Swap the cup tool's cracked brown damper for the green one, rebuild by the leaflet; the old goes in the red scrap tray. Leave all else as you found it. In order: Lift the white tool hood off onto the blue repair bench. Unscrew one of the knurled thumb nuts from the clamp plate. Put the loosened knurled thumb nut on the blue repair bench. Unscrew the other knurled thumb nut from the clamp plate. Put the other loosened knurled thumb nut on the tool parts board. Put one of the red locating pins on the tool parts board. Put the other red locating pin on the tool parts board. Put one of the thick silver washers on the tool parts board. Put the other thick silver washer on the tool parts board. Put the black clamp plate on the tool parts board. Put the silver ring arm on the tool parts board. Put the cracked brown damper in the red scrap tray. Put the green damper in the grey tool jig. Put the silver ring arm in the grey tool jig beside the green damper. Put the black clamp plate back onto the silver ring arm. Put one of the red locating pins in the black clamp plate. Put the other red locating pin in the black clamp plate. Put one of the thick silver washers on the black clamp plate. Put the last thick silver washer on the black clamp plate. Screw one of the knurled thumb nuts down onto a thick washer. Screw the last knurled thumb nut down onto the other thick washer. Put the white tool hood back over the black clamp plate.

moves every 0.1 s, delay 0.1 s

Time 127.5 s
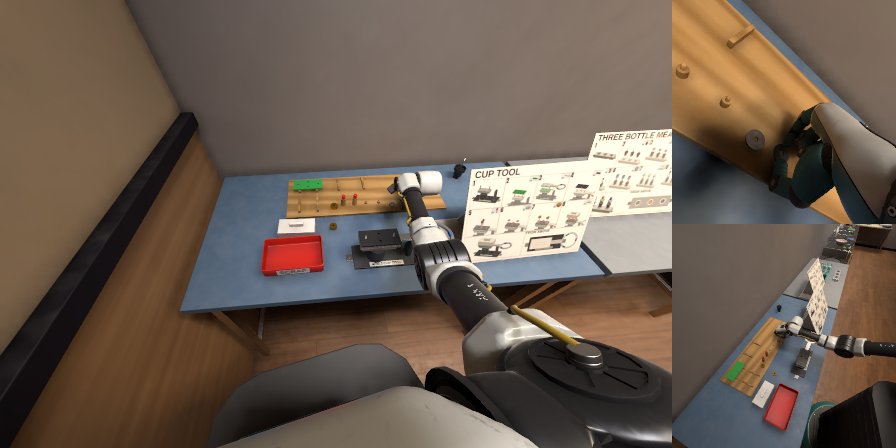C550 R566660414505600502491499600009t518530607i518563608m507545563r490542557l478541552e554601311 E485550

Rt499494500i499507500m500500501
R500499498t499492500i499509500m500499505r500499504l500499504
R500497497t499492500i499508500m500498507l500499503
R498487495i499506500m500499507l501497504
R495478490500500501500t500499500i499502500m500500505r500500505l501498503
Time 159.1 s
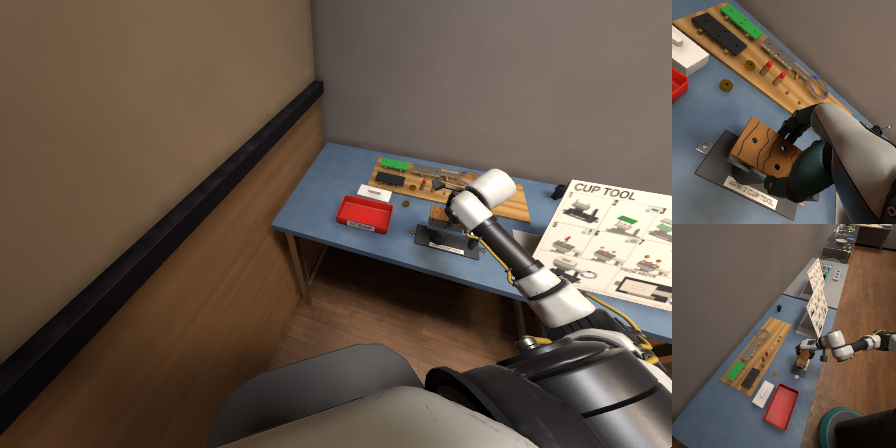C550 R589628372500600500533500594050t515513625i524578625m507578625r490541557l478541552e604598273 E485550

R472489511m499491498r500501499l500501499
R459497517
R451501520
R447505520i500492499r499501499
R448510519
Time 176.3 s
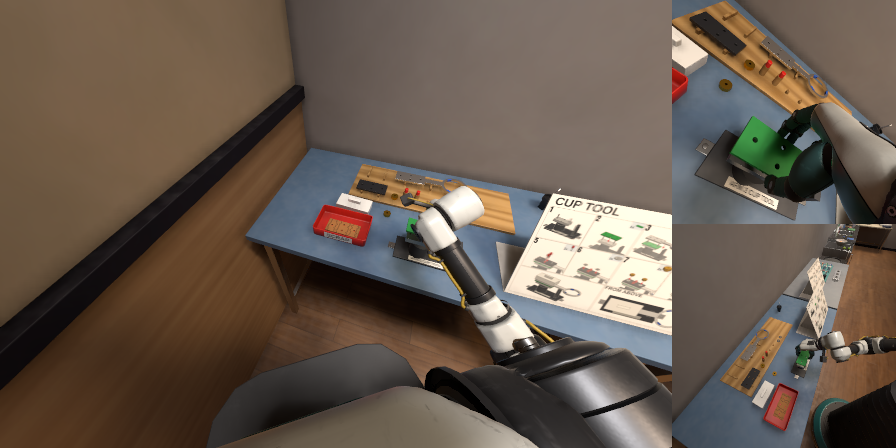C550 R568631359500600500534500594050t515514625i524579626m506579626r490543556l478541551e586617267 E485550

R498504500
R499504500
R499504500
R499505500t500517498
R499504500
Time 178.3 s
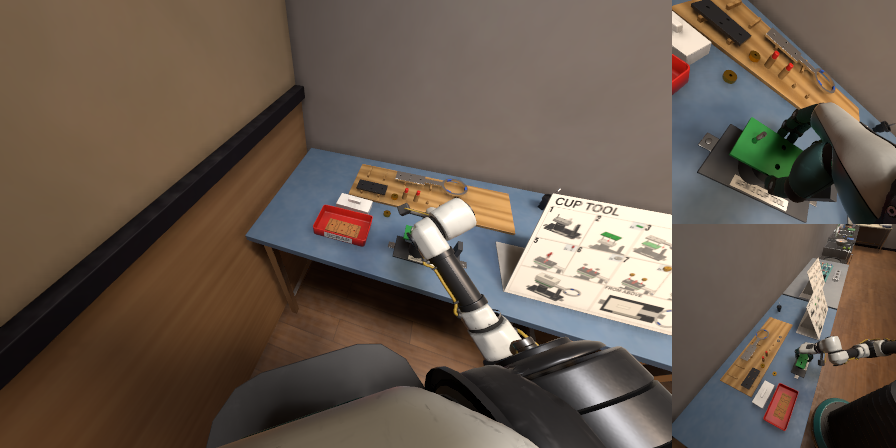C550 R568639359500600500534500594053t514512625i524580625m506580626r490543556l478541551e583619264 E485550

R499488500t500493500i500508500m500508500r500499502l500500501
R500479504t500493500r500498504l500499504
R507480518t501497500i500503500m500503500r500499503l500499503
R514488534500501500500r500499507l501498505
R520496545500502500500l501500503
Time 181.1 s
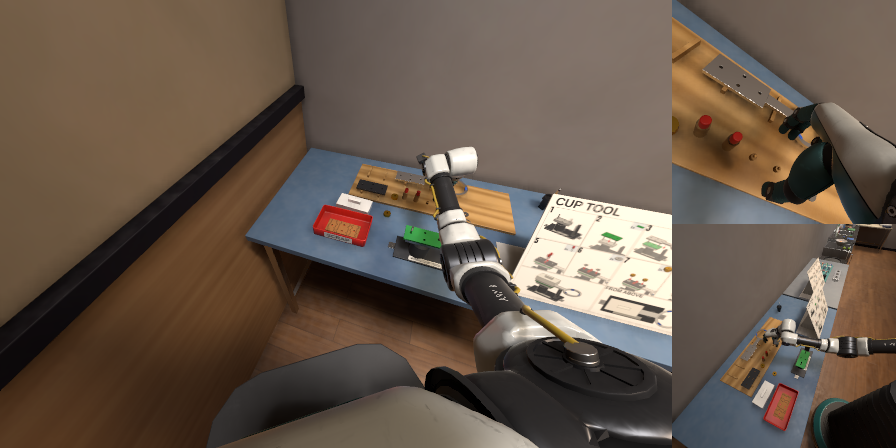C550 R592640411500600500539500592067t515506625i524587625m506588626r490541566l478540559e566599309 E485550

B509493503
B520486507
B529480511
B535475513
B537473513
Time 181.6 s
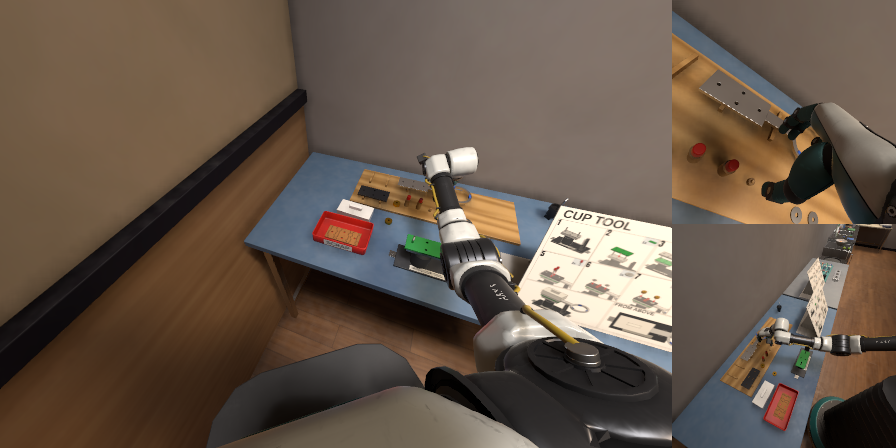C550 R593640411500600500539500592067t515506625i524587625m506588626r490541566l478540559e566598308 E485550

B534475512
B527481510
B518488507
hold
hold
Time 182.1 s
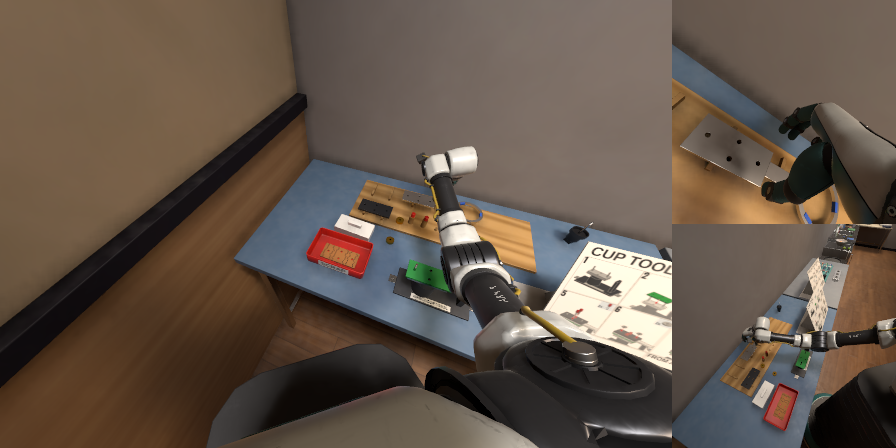C550 R591640409500600500539500592067t515506625i524587625m506588626r490541566l478540559e566600305 E485550

hold
hold
hold
hold
hold
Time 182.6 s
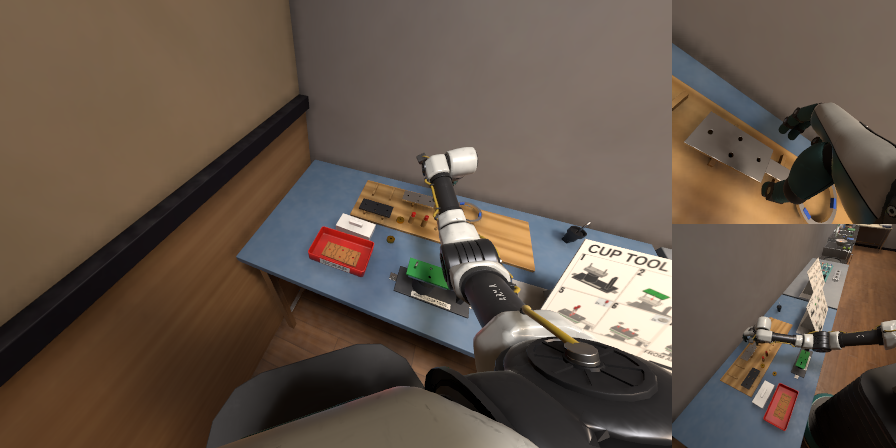C550 R592640411500600500539500592067t515506625i524587625m506588626r490541566l478540559e566598309 E485550

hold
hold
hold
hold
R499505499
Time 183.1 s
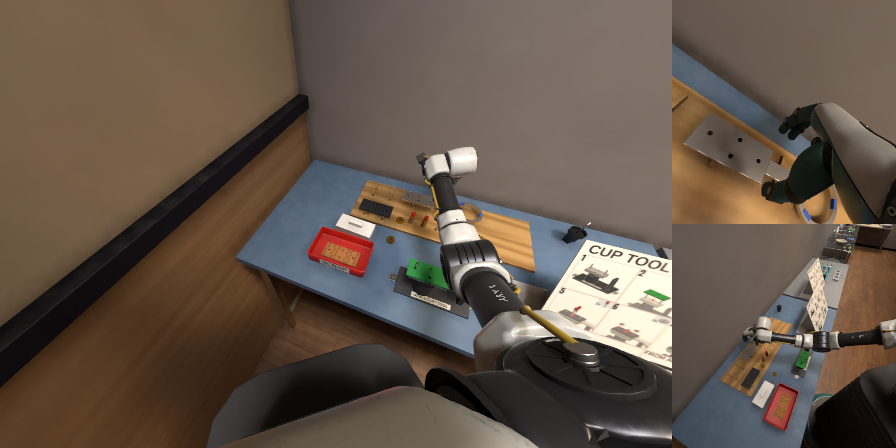C550 R592640411500600500539500592067t515506625i524587625m506588626r490541566l478540559e566599309 E485550

R498512499
R498515499
R499513498
R499507498
hold
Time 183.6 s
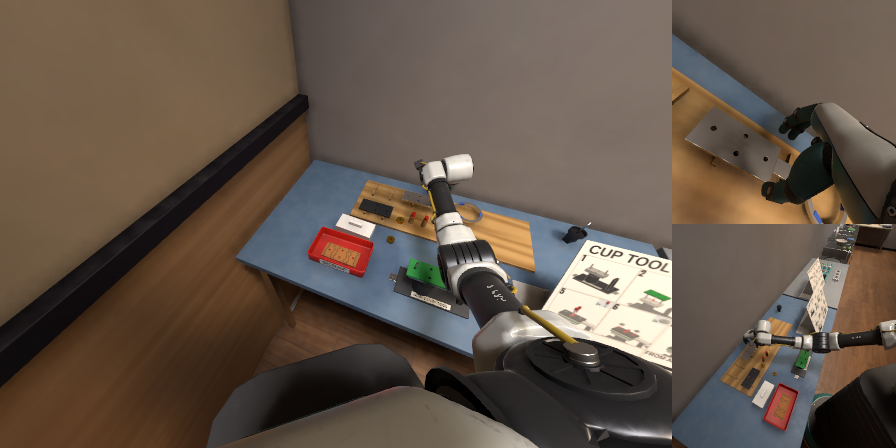C550 R592647410500600500539500592067t515506625i524587625m506588626r490541566l478540559e565599309 E485550

hold
hold
R499505499
R499513499
R499516498
R499513499
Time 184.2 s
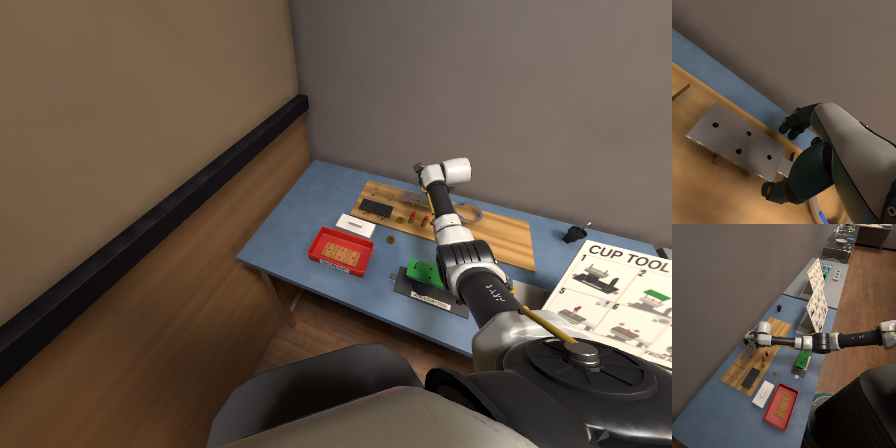C550 R592651411500600500539500592067t515506625i524587625m506588626r490541566l478540559e564599309 E485550

R499507499
hold
hold
hold
Rt500511500i500488500m501488500
hold
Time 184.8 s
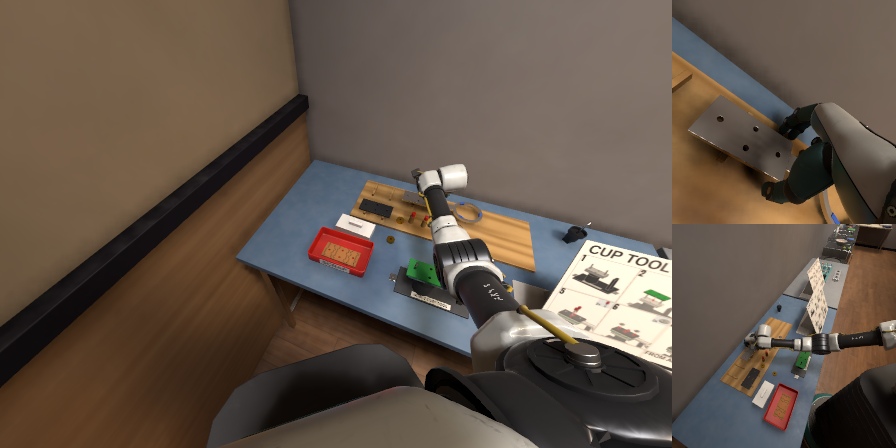C550 R592654411500600500539500592066t515506625i524587625m506587626r490541566l478540559e563599310 E485550

Rt500510500i500490500m500493500
Rt500503500i499498500m500497499
Rt501515498i499494499m500492497r500500498l501500499
Rt502526495i498488498m500487496r500500497l501501497
R499492497t502529494i499486498m499486496
R498481496t502530493i499484497m499484496r500500497l501500498
R493471491500498500500r500500497l500500498
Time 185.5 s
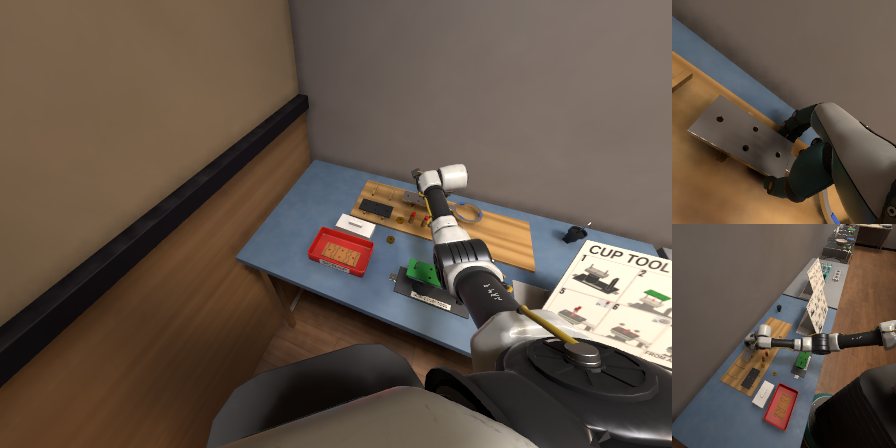C550 R592653410500600500539500592050t515513625i524579626m506579625r490541563l479540556e564600309 E485550

R485467481500497499500l500500498
R477470470500496499500r500500497l500500498
R471473463500495499500
R468477459499494499500r500501497l500501498
R466480457499493498500
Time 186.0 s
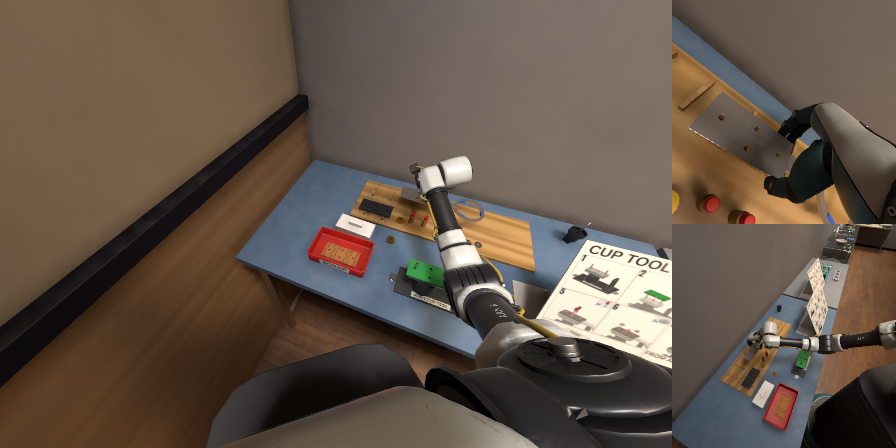C550 R583639398502600501533499594050t515513624i524578625m506578626r490540559l478540553e570611295 E485550

R465482457499493498500
R465482457499493498500r500501498l500501499
R465482457498493499500
R465482456498493499500
R465483457499494498500
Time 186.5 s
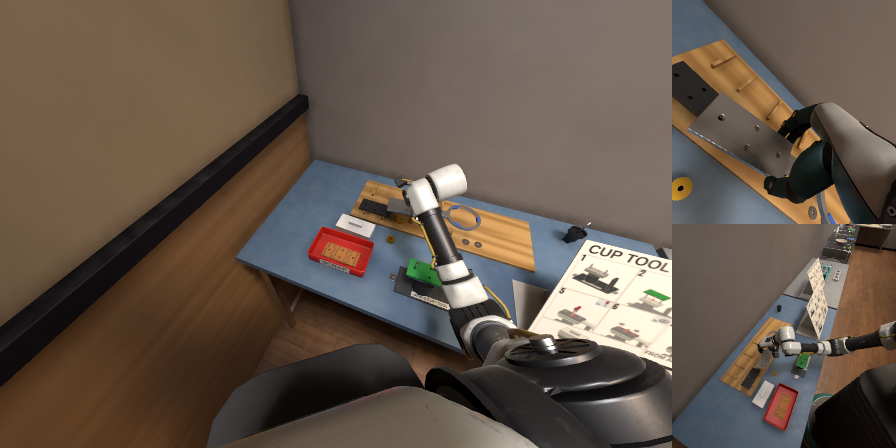C550 R566631377505600500522499598050t515513624i524578625m506578626r490542556l478542551e570619281 E485550

R466483458499494498500
R468484461499494499500
R475487469498495499500
R483491479
R491494490499498500500
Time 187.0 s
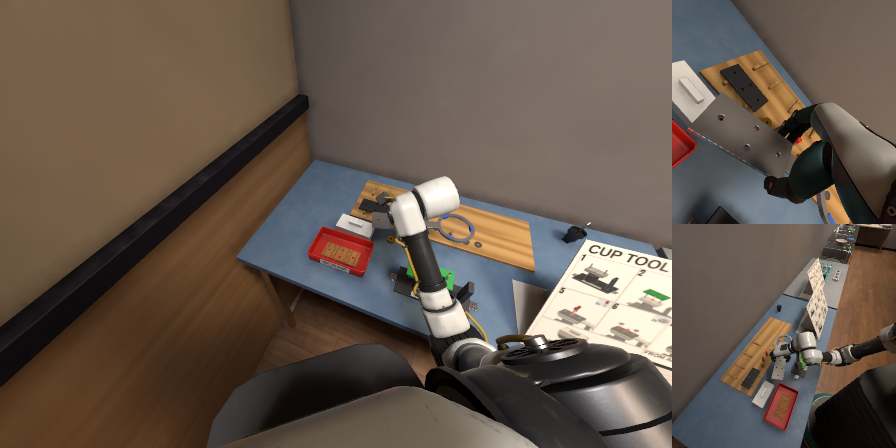C550 R552625359508600500513499599050t515513624i524578625m506578626r490542556l478542551e558626274 E485550

R496497497
hold
hold
hold
hold
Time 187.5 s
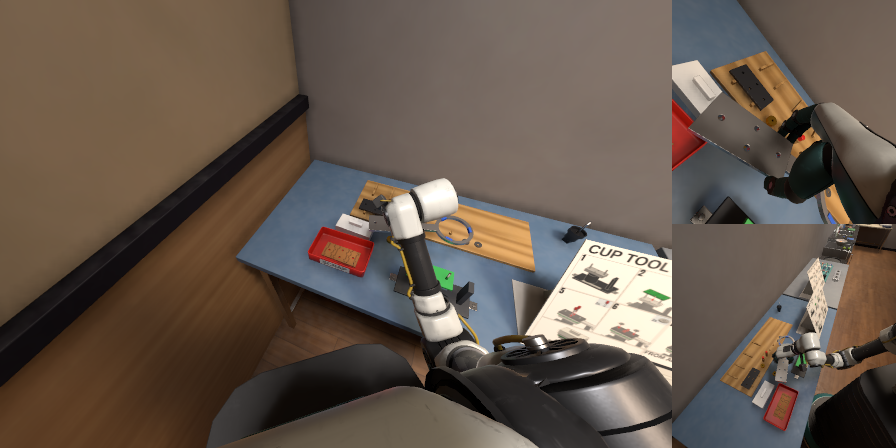C550 R551624357508600499511500599050t515513624i524578625m506578626r490542556l478542551e557626273 E485550

hold
R498498500
hold
R498498500
hold
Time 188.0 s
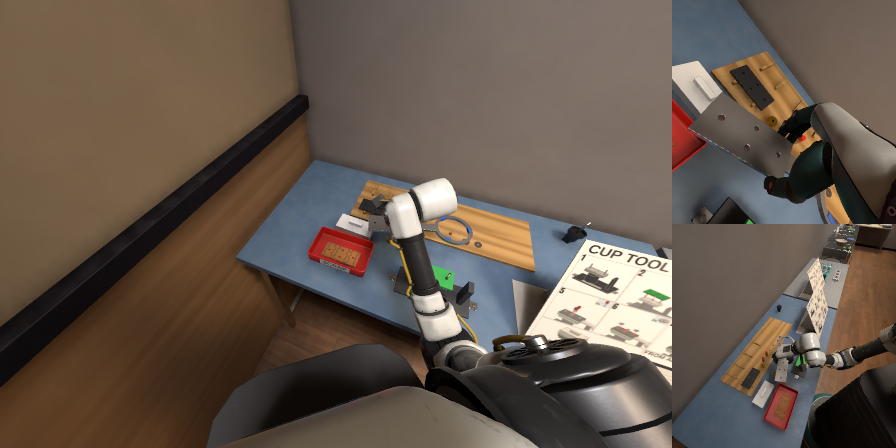C550 R551624358508600499511500599050t515513624i524578625m506578626r490542556l478542551e557626274 E485550

hold
R499497499500500499500
B498502493
B492505479
B485510462
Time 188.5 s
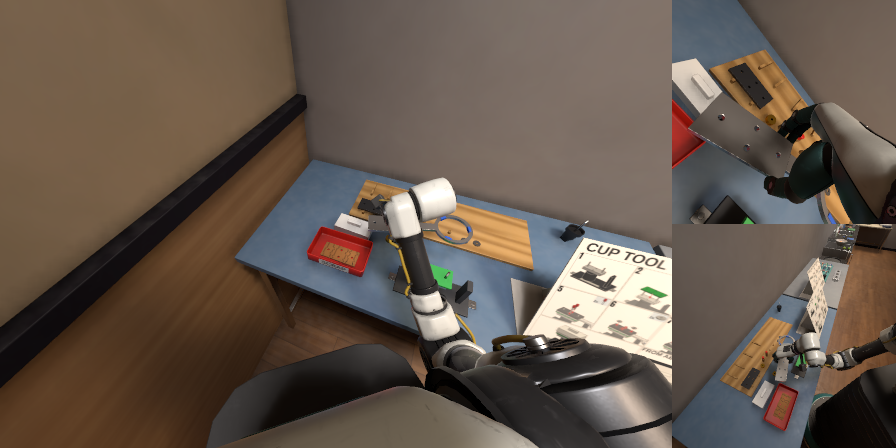C550 R551624357508600498511501599050t515513624i524578625m506578626r490542556l478542551e556626272 E485550

B480514447
B478516440
B478516440
B480514447
B485511460
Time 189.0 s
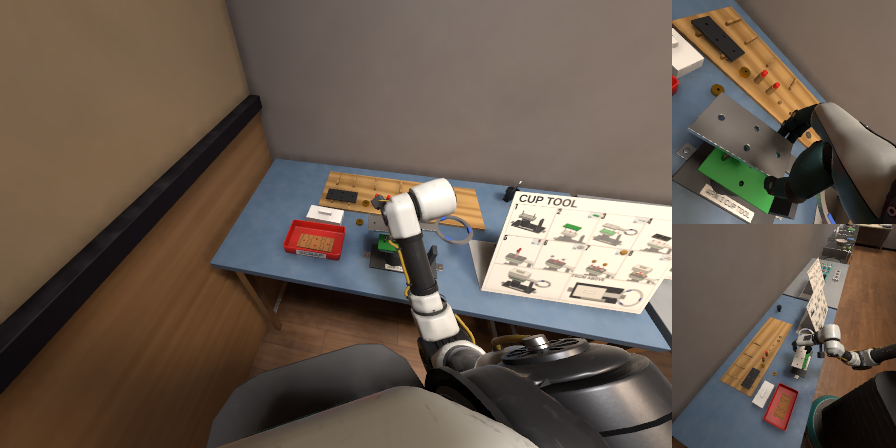C550 R550624358508600499511500599050t515513624i524578625m506578626r490542556l478542551e556626275 E485550

B492506477
hold
hold
hold
hold
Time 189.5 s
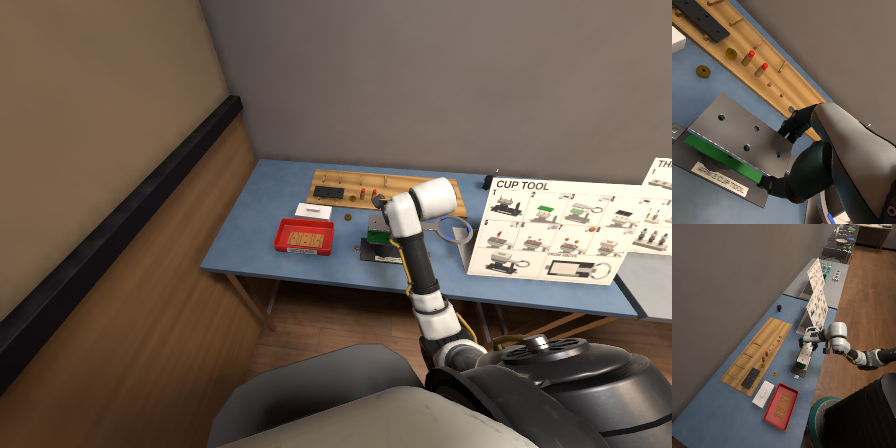C550 R551624358508600499511500599050t515513624i524578625m506578626r490542556l478542551e556626273 E485550

R497497497
hold
hold
hold
hold
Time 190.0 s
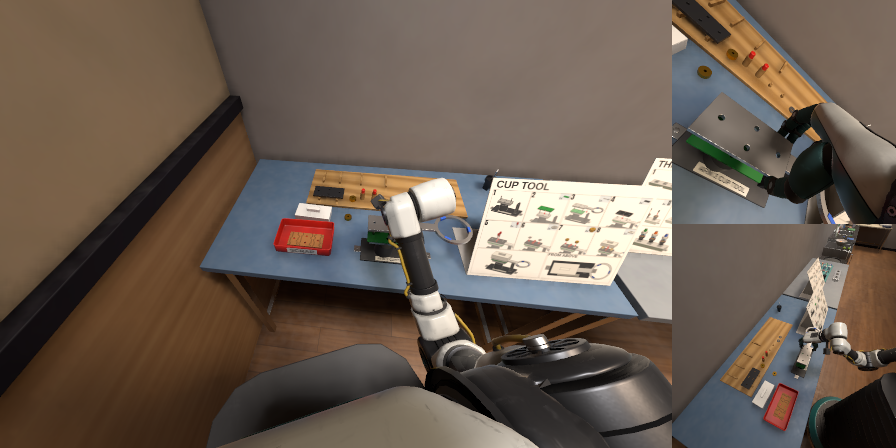C550 R551624358508600499511500599050t515513624i524578625m506578626r490542556l478542551e556626274 E485550

R501505501
R502511501500500501500
R502510501
hold
hold
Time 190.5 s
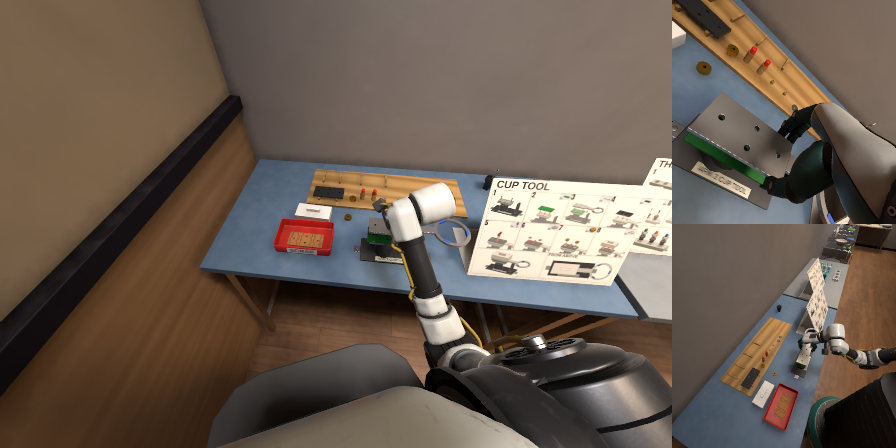C550 R552628358507600499511500599050t515513624i524578625m506578626r490542556l478542551e559626272 E485550

R498497499
hold
hold
R499499499
R498500499
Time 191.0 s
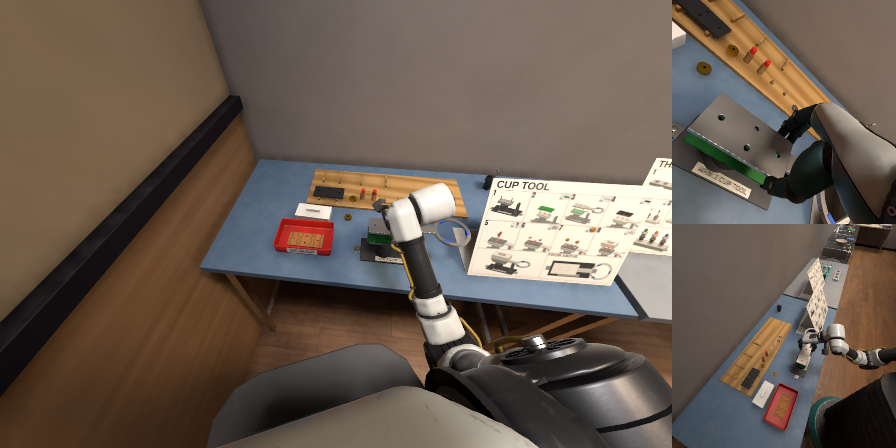C550 R551628358507600499511500599050t515513624i524578625m506578626r490542556l478542551e558626272 E485550

R498502499
R498503499
R499504499
R499504499
R499503499
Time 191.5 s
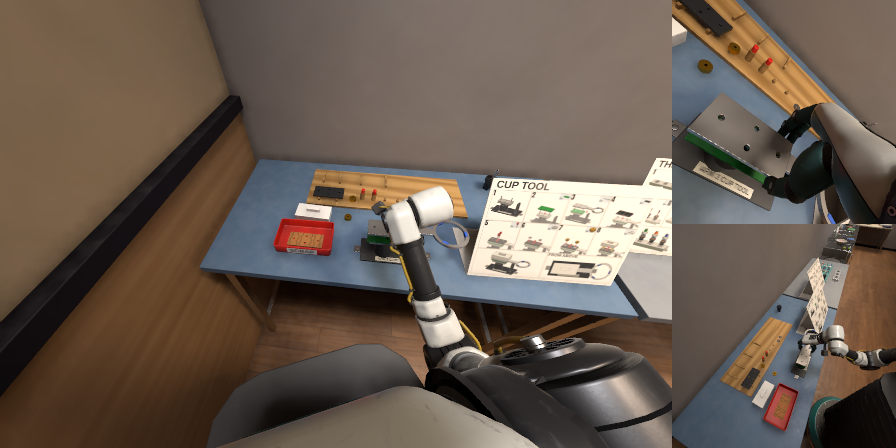C550 R551630358507600499511500599050t515513624i524578625m506578626r490542556l478542551e558627270 E485550

R499503499
R499503499
R499504499
R499504500
R499503500
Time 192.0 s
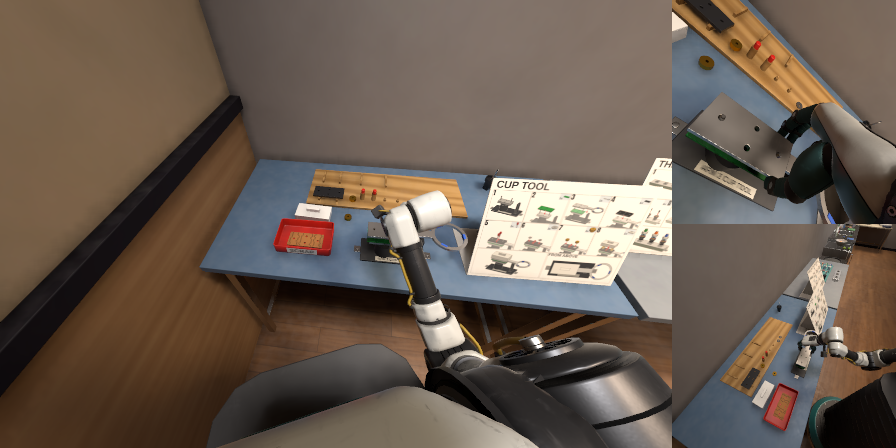C550 R551633358507600499511500599050t515513624i524578625m506578626r490542556l478542551e558627268 E485550

R499503499
R499503499
R499503499
R499503499500501499500
R499504499
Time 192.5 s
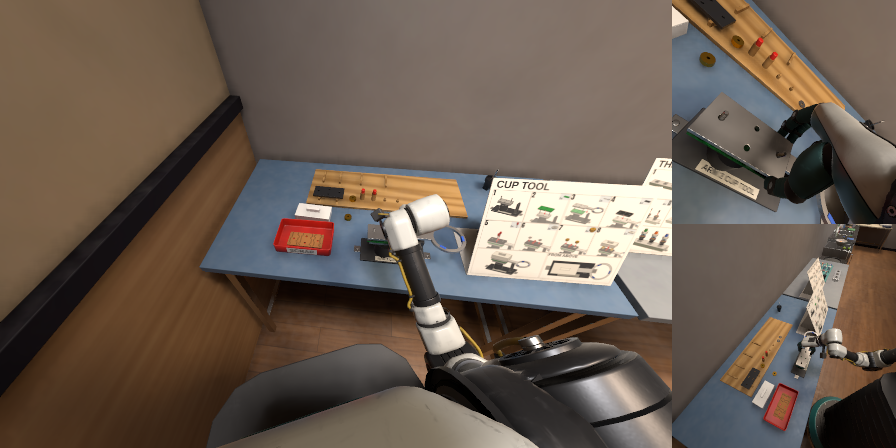C550 R551636358507600499512500599050t515513624i524578625m506578626r490542556l478542551e558628267 E485550

hold
R499500500
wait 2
R499499499t501523496i499488498m500488497r500501500
Rt500508499i500496499m500496499
Rt500499500i500501500m500501500r500499500
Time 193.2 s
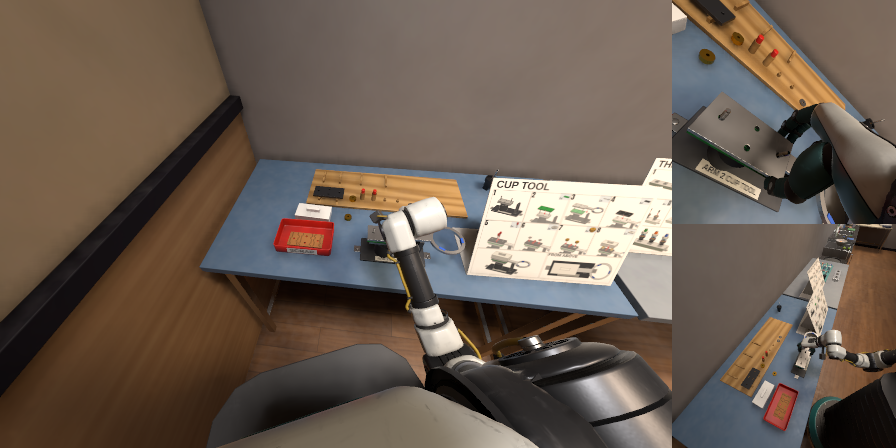C550 R551637358508600499512500599051t515512624i524578625m507578626r490543556l478542551e557628266 E485550

Rt500497500i500503500m500503500r500499500
Rt500496500i500505500m500505500
R498497499t500493500i500509500m500509500r500500503l501498503
R498487500t500495500i500506500m500506500r500499504l500499503
R498476501t500498500r500499507l500499504
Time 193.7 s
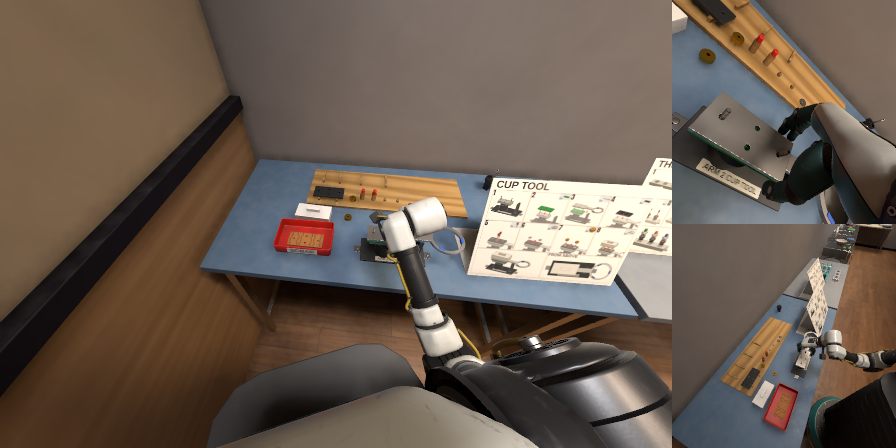C550 R551636358508600499512500599067t515505624i524587625m507587626r490541559l478541554e557628267 E485550

R497468504t500501500l500500503
R494467510500500501500r500500504l500500503
R485480524
R477496538500500502500r500500502
R472507546l501498502
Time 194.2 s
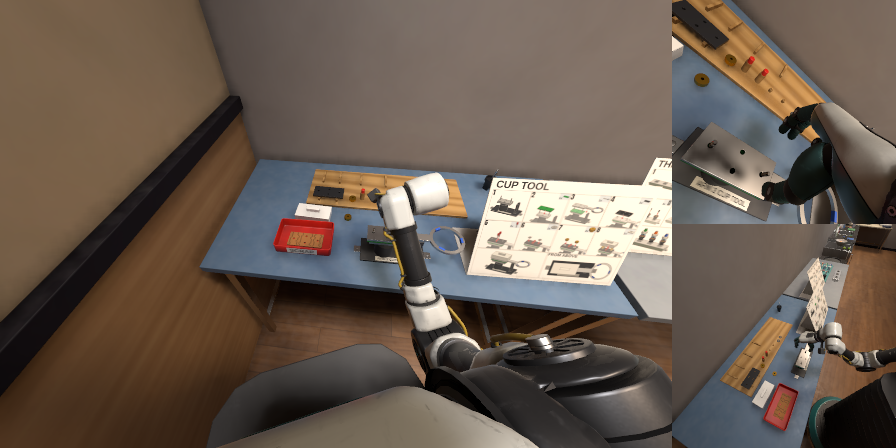C550 R546625368506600499512500599067t515506624i524587625m507588626r490541565l478541557e548624281 E485550

R473511547501500501500
R473514546501500502500
R473515546
R473515545501501502500
R473515546
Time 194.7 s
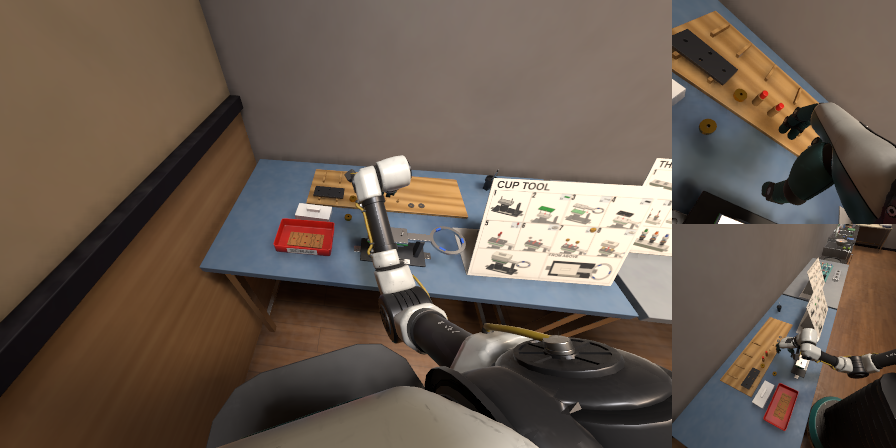C550 R533633391503600498512501599067t515506624i524587625m507588626r490540566l479539559e534616295 E485550

R474515544502501502500
R475514542
R480511533502500502500
R486507523
R493504511
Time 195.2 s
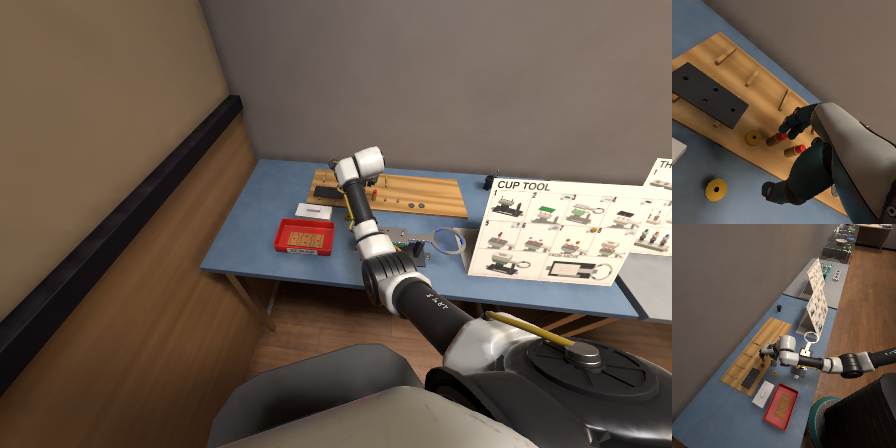C550 R522639410500600499513501599067t515506624i524587625m507588626r490540566l479539559e527604307 E485550

hold
R499499499
hold
hold
B503503500
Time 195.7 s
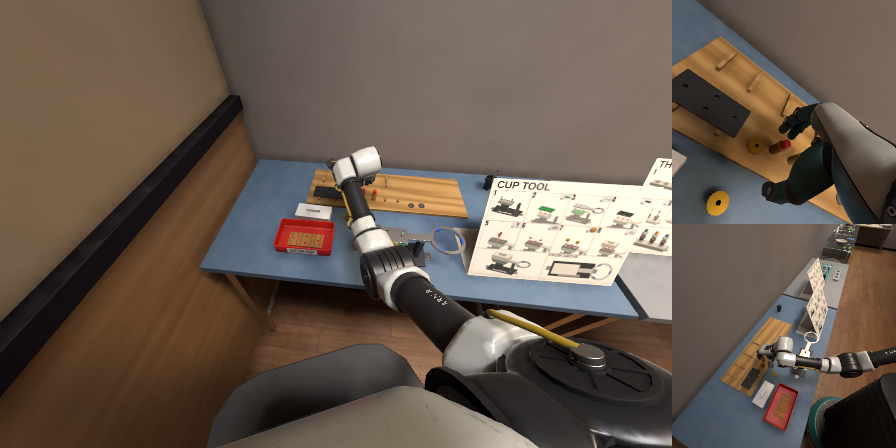C550 R521640411500600500513500599067t515506624i524587625m507588626r490540566l479539559e527603308 E485550

B511512500
B521523500
B529533501
B533538501
B533537501
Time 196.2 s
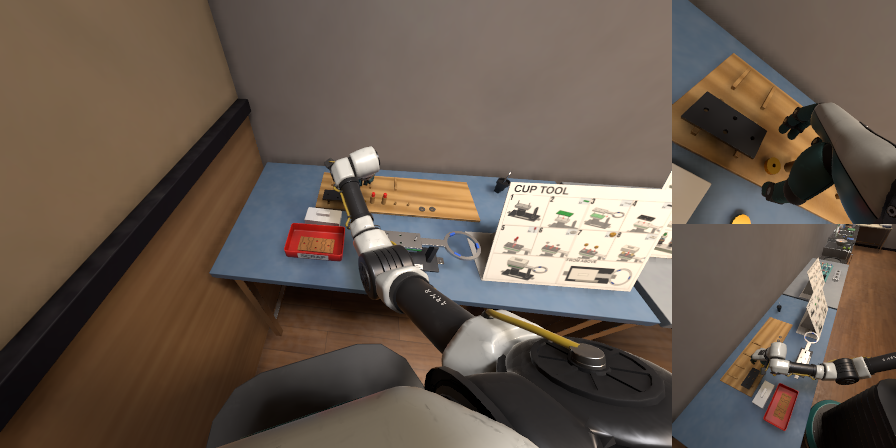C550 R520640411500600500513500599067t515506624i524587625m507588626r490540566l479539559e525603308 E485550

B528531501
B519521500
B508509500
hold
hold
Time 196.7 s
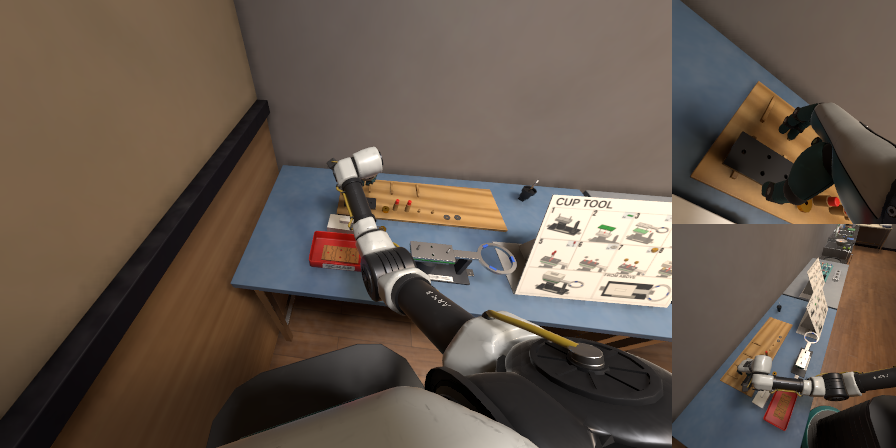C550 R523640410500600500513500599067t515506624i524587625m507588626r490540566l479539559e529604306 E485550

hold
hold
hold
hold
hold
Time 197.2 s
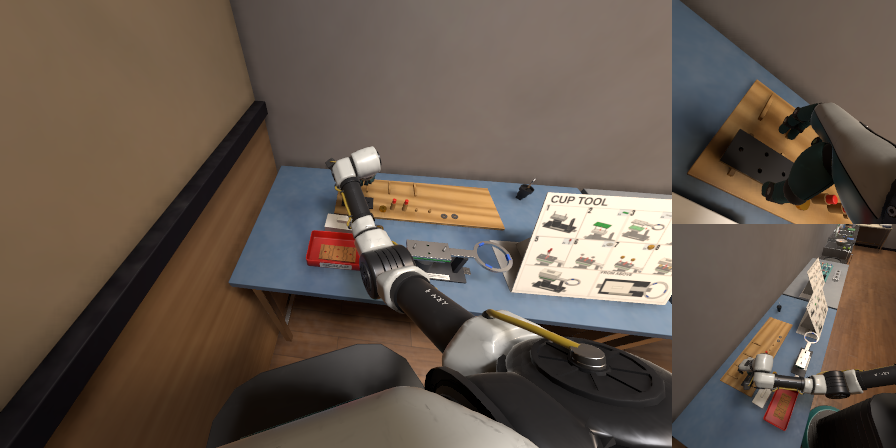C550 R521640411500600500513500599067t515506624i524587625m507588626r490540566l479539559e527603308 E485550

hold
hold
hold
R499505499
R499512500
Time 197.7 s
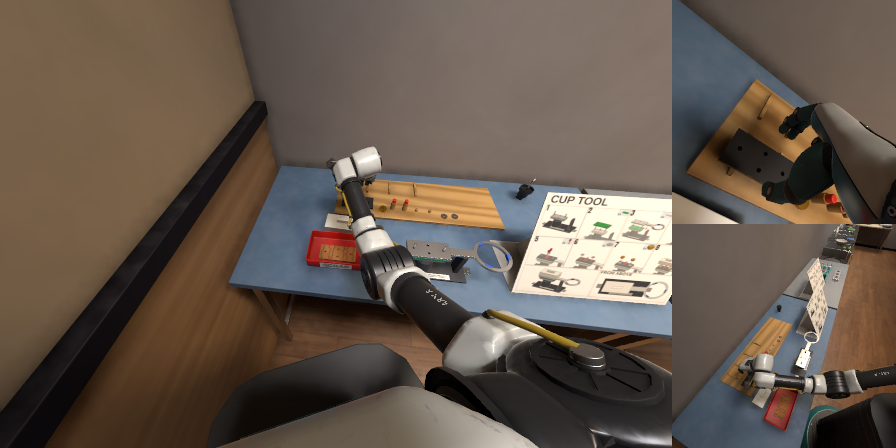C550 R521641411500600500513500599067t515506624i524587625m507588626r490540566l479539559e527603308 E485550

R500516499500501500500
R501514499
R501507499
hold
R499498499
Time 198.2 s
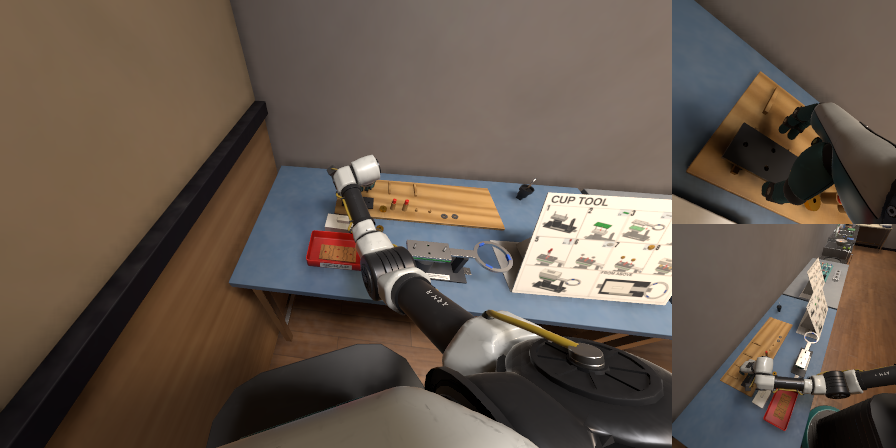C550 R522647411500600500514500599067t515506624i524587625m507588626r490540566l479539559e527604307 E485550

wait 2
R499505499
R498512499
R498516499
R498514499
R499508499
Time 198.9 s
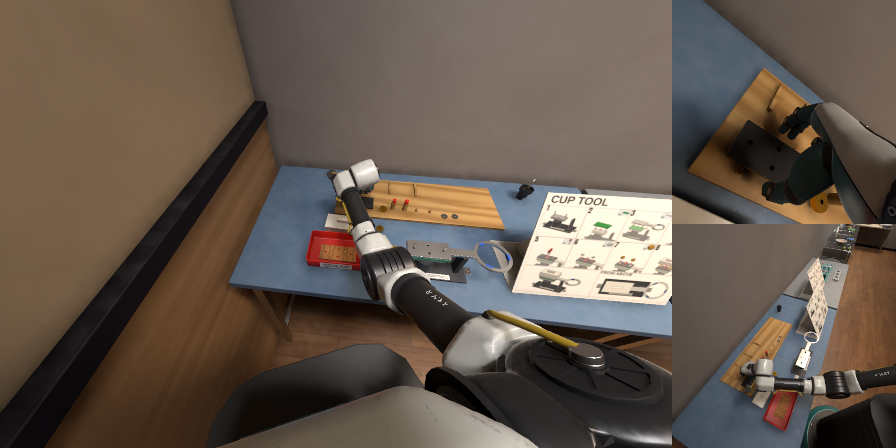C550 R521652411500600500514500599067t515506624i524587625m507588626r490540566l479539559e527603307 E485550

R499502498
hold
hold
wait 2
R500497499
hold
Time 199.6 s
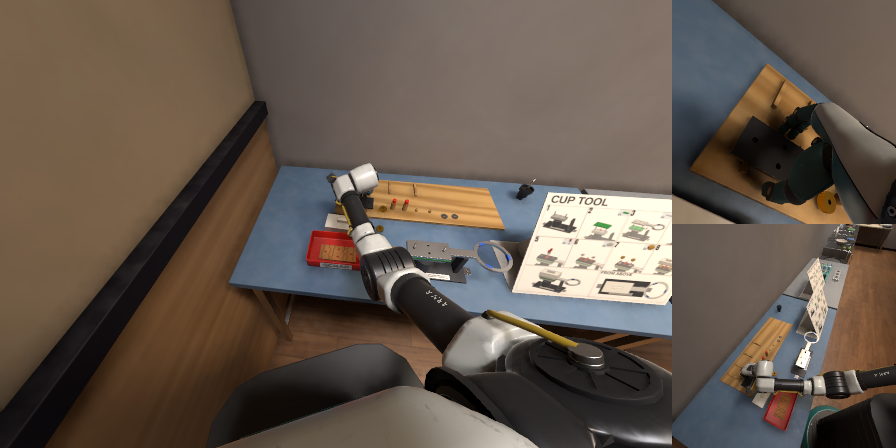C550 R521654411500600500514500599067t515506624i524587625m507588626r490540566l479539559e527604307 E485550

hold
R500498498
hold
hold
Rt500512500i499487500m500488500
hold
